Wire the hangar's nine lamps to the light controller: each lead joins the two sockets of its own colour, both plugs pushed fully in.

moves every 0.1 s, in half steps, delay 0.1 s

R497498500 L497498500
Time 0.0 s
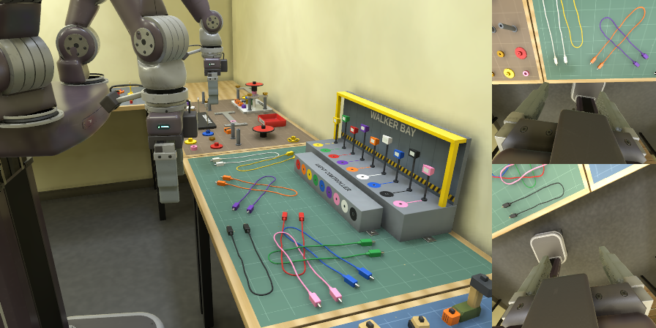C522 R470571396500600500508500400094e428462419 L475571557500600500508500400094e428463545

B504499502
B513497507
B525495513
L507502500 B537493519
B547491524
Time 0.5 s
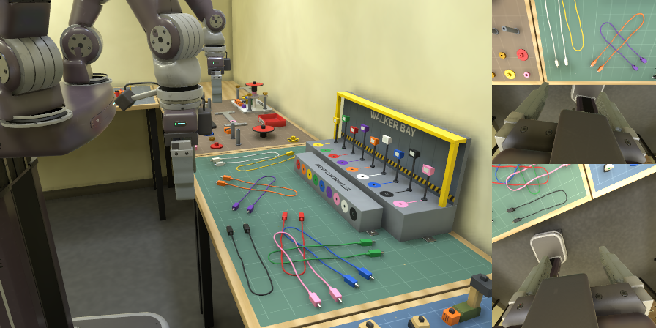C522 R482571399501600500512500401094e441462420 L481570560501600500511500401094e436463546

B553490528
B558489530
B560489531
B558489530
B554490528
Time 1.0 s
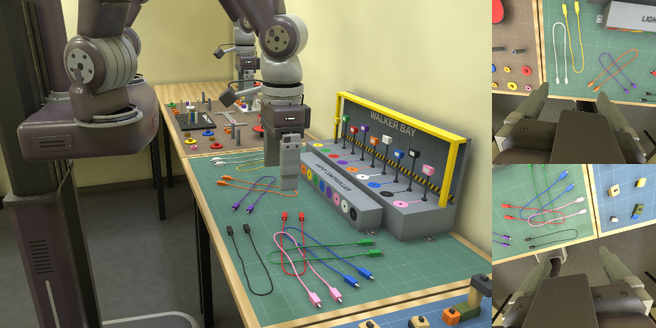C522 R523571409500600500523500403094e479462426 L504571569500600500522500402094e460463550

B546492524
B536493519
B526495514
B514497507
hold
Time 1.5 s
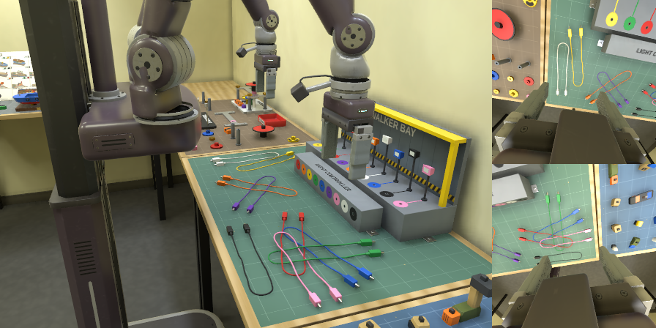C522 R546572418500600500529500404094e500462431 L517571576500600500528500404094e473463554

hold
hold
hold
hold
hold
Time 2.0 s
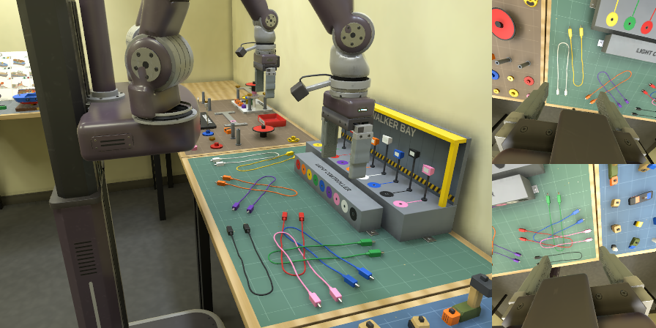C522 R545571417500600500529500404094e500462431 L516571576500600500528500404094e473463554

hold
hold
hold
R496502499500502500500 L498500499500498500500
R483516490501512506500 L499502494500486500500
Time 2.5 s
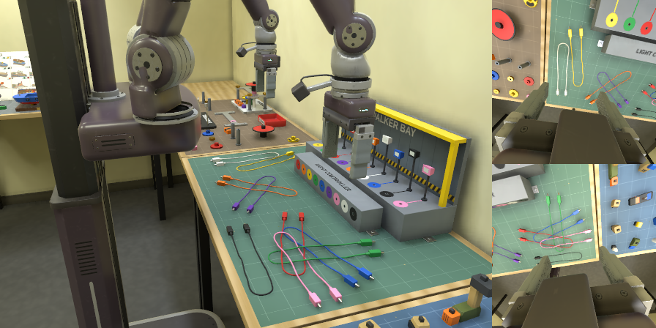C522 R545572417500600500528500404094e500462431 L516571576500600500529500404094e473463554

R465536477503526510460 L495506487500470497500
R441560466505540513460 L488518469499452494500
R424574461507548517460 L482528453499440494500
R438564471506540516478 L477534442498434496500
R460548484501526513500 L472540439495432497460
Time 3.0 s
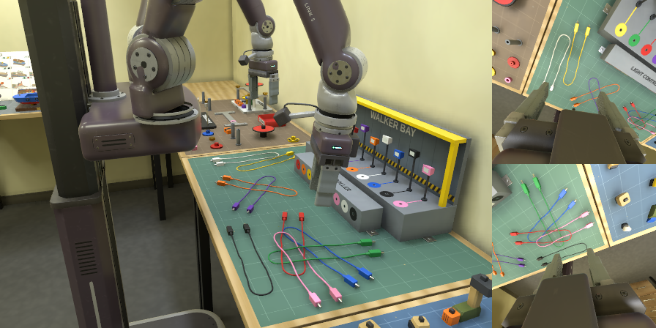C522 R531587409488599507494507400036e505470421 L514577566504600500568498427094e474464551

R482524495 L468544441494432498460
L464546443494430498460
R499496502498500499500 L462546443496432499500
L457548443496432502500
R497498500 L456548444497432505500
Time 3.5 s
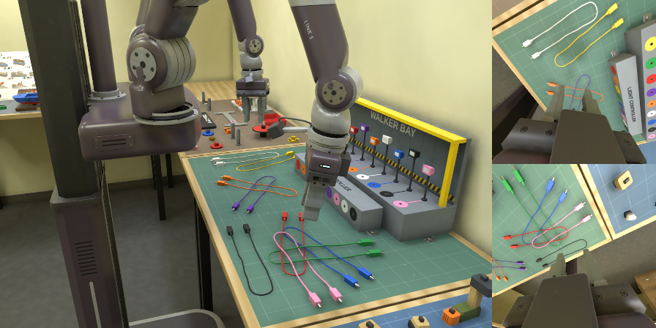C522 R529590408486599507489506401036e507472420 L505590550504600499598495483036e479468545

L458548448498432503500
L456550452499432504500
L452548457500432507500
L454548460501432506500
L455548463504432505500
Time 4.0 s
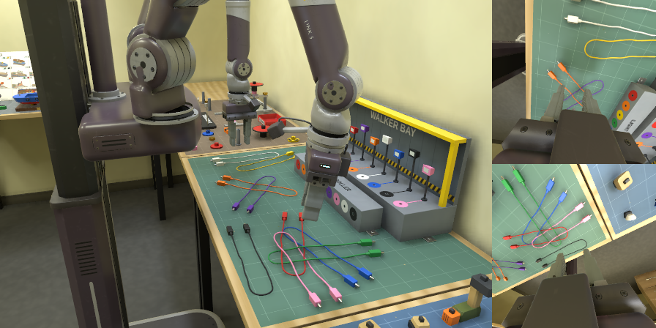C522 R529590408486599507489506401036e507472420 L494605536499600500589500545036e485478536

L455550466505432506500
L459550471507434507500
L463546479505440506500
L469542485507448505500
L479536492505462503500
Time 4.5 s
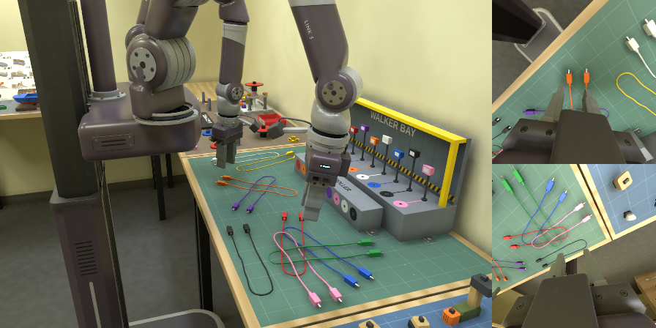C522 R529590408486599507489506401036e507472420 L484618529492600504549501587036e487492527

L486528495503476502500
L494514498502488501500
hold
hold
hold
hold
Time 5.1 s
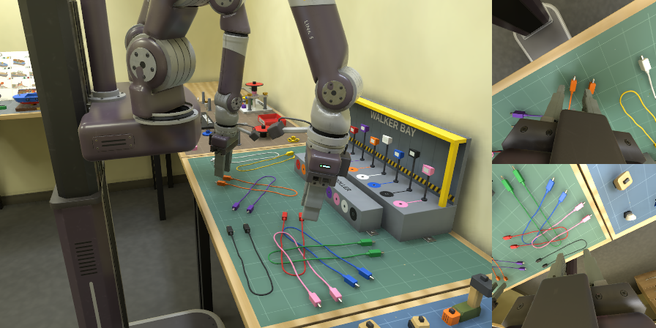C522 R529590408486599507489506401036e507472420 L482622528490599504538500592036e488496525

hold
R496496502 L496498502
hold
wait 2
L501516498498498499490
L502532497498496499500
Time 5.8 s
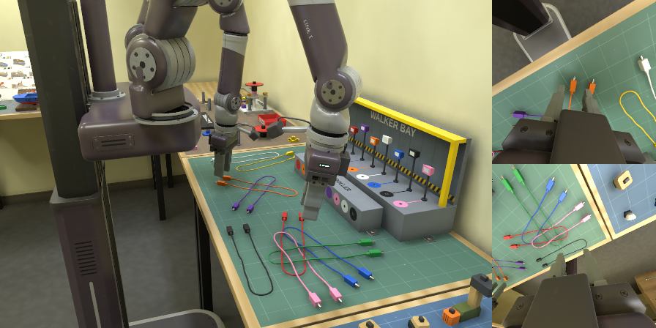C522 R529590408486599507489506401036e507472420 L482623528490599504538500592036e487497526

L501536498498496499500
L498534499
L497526500
L499516502
hold
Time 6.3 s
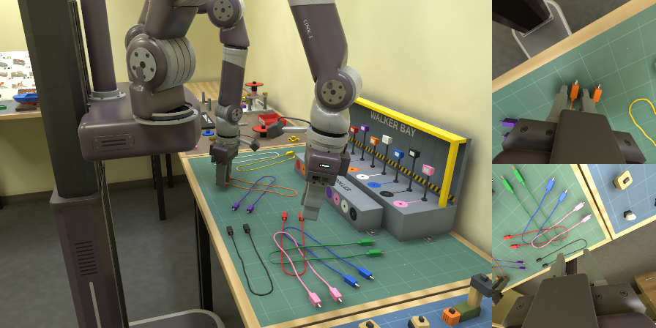C522 R529590408486599507489506401036e507472420 L482632527490599503536501593026e487505526

hold
hold
L497498500500500500474
hold
hold
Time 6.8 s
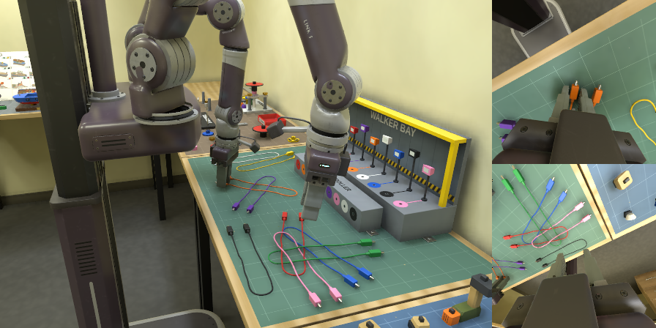C522 R529590408486599507489506401036e507472420 L483632527490599503536501593012e487505526

L499500502
hold
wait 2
L502482501497512498500
L509466501493528495500
L522458503492544494500
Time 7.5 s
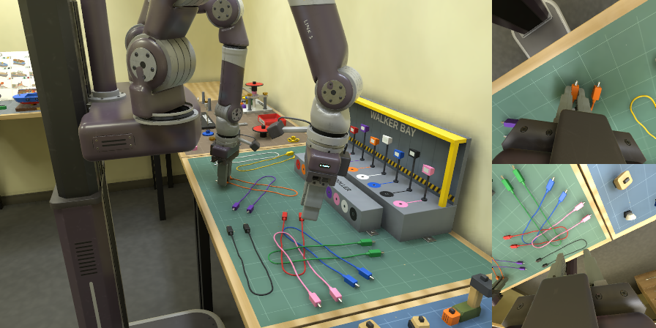C522 R529590408486599507489506401036e507472420 L484628527493600502545502589011e485502527

L530458506490560493500
L541462507490568490500
L546470508491568491500
L549476507493568493500
L550480506495568494500
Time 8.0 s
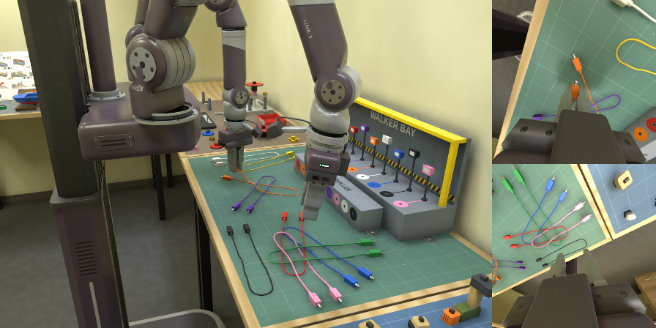C522 R529590409486599507489506401036e507472420 L495619529499600496588502547011e482494532

L551484507498568496500
L550488509500568497500
L550490509500568497500
L550494509501568498500
L551498507503568500500
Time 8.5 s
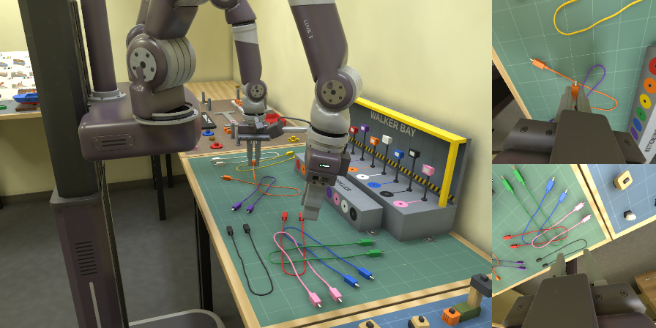C522 R529590409486599507489506401036e507472420 L509616532499600496599500483011e487493534

L550500506503568500500
L550502506504570498500
L550506506503570495500
L550512506505568493500
L548516505504566491500
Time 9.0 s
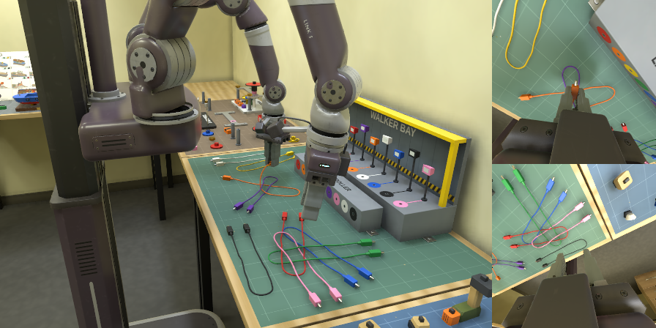C522 R529590408486599507489506401036e507472420 L523618533500600501568500427012e492498533

L545520505504562488500
L541522504504556488500
L534522504504540491500
L525518506503524492500
L512510504501512496500
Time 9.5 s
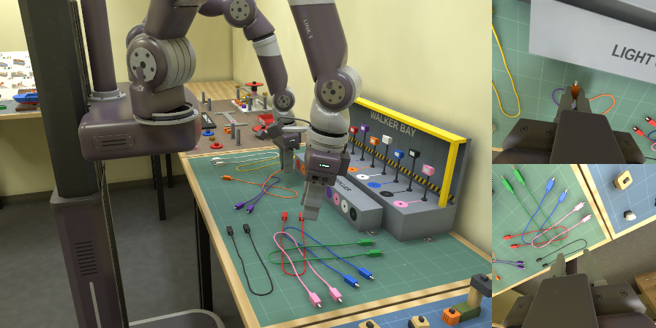C522 R529590408486599507489506401036e506472420 L534624535509600503530500405012e496505533

L503502502501504498500
hold
hold
L505496503
L514496505
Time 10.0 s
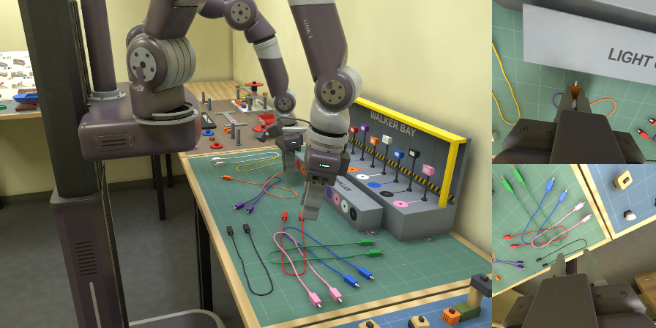C522 R529590408486599507489506401036e506472420 L535624535510599503528500404011e496506533

L518496505
L520498507
L517500507
L517498507
L520498507
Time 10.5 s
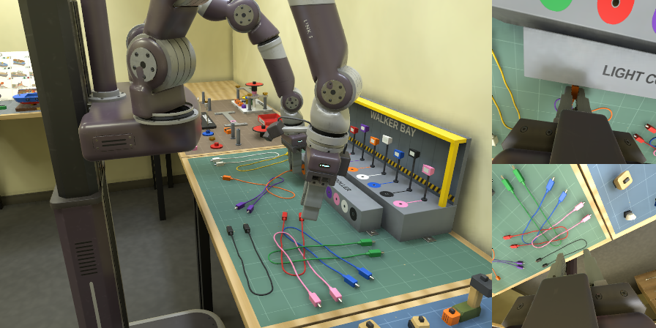C522 R529590408486599507489506401036e506472420 L540624537509600503528500404012e498508534

L527498507500500497500
L524498507
hold
hold
hold
L506498502
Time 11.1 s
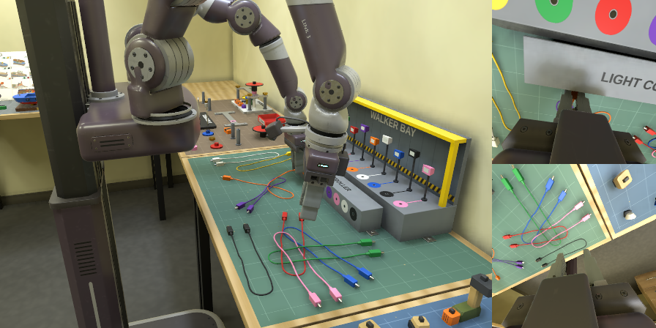C522 R528590408486599507489506401036e507472420 L542624537509600503528500404011e499509535

L499498502501500496512
L496498502
hold
hold
L496494499
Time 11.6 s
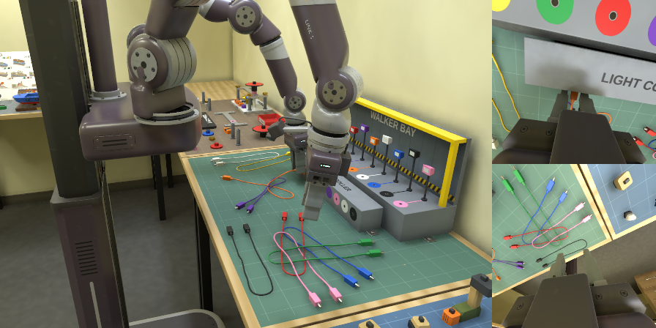C522 R529590409486599507489506401036e507472420 L542624537510599503528500404023e499508535

L497480500
L496464499500504500500
L485452494500520503500
L470446484500538507500
L452452471499554509500
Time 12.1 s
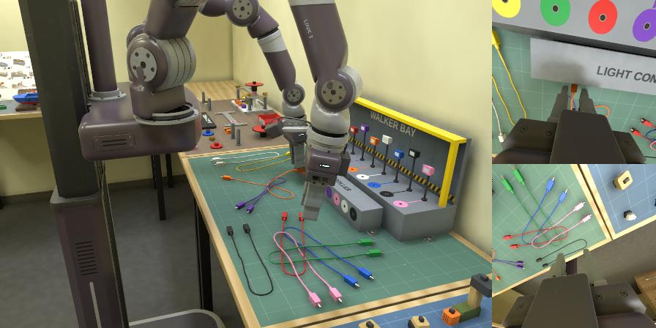C522 R529590409486599507489506401036e507472420 L540616536510600502518501402023e495499534

L437462461499564509500
L431474456500568510500
L430484453500570507512
L431492451498572506500
L434496451498572506500
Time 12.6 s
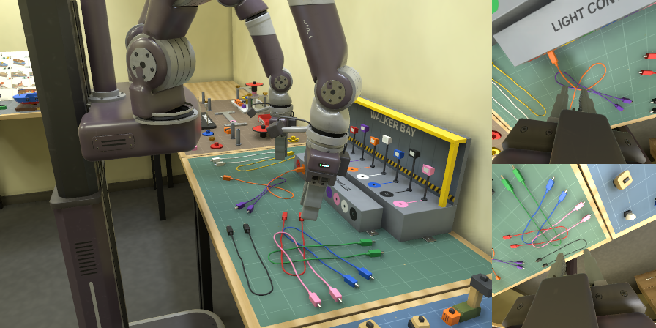C522 R529590408486599507489506401036e507472420 L524608524503600499459500409036e488489527

L439500452498570506500
L443504452497570505500
L447506453497572505500
L452508457495570504500
L457512457495570504500
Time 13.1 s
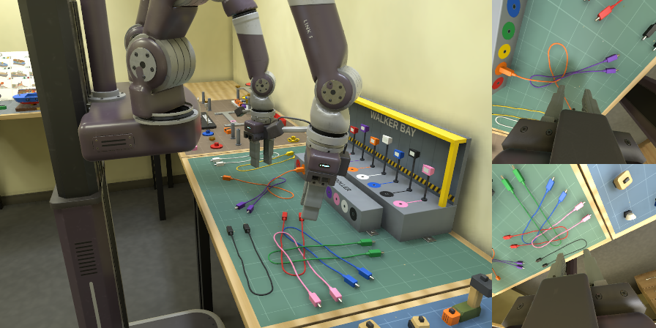C522 R529590408486599507489506401036e507472420 L509609511498600497412497453035e483488519

L460516459494572501500
L464518460493570500500
L469518461493568500500
L473520466493570500500
L476524468491570499500
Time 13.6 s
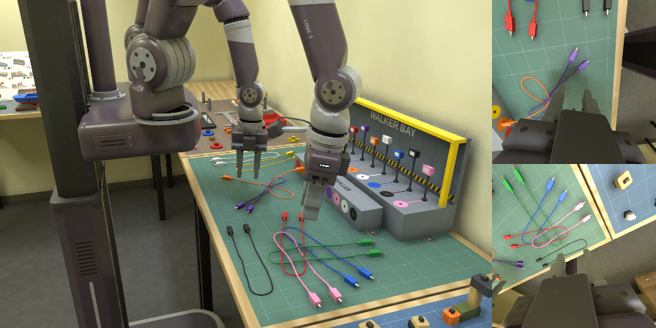C522 R529590408486599507489506401036e507472420 L500614499494600495402495517035e480493512

L481526472491564499500
L486528478492556497500
L492528487494540498500
L495524494496526499500
L497514498497514498500
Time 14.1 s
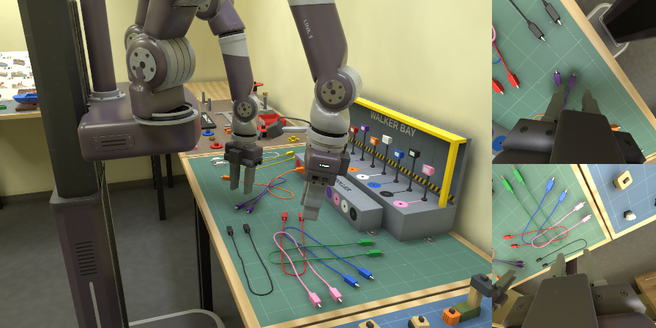C522 R529590408486599507489506401036e507472420 L497622493493599493422499563035e479500509

L497504500
hold
hold
L501506498500500500482
L503512495
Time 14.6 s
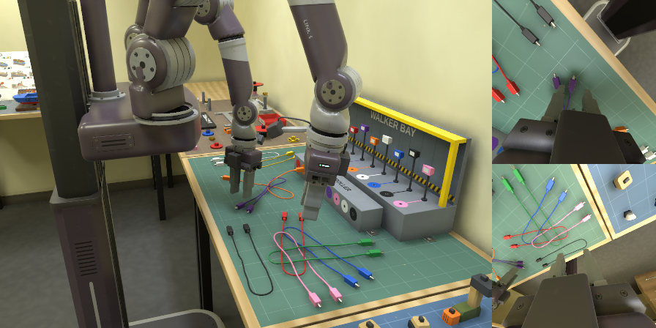C522 R529590408486599507489506401036e507472420 L497623493493599492425500566035e479502509

L502510497
L500504500
L497508500
L496518502
L498522503
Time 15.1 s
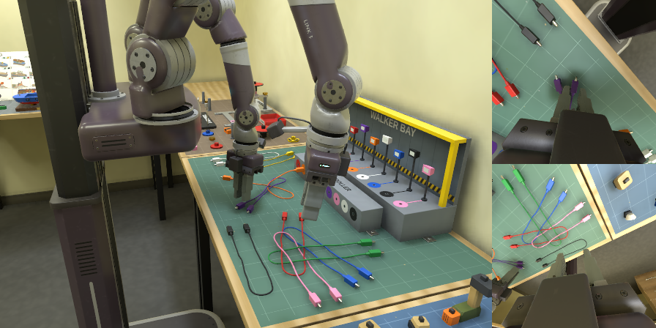C522 R529590408486599507489506401036e507472420 L497626492493599492425500566017e480505508

L499522502
L500518500
L499512502498500499500
L497504500
L497500500
